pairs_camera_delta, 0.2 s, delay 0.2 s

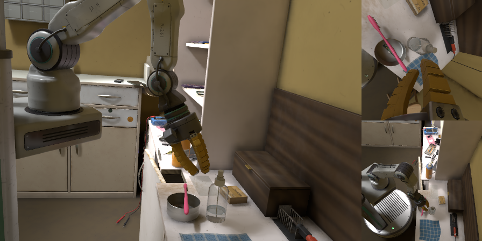R 54 127 803, 40 91 9, 91 -38 -17, 15. Camera 456, 8 -97 -24

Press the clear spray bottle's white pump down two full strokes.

position x=+59 y=-33 z=+14 rotation rx=+3.4 ry=+3.3 rz=-0.7 grip=-15
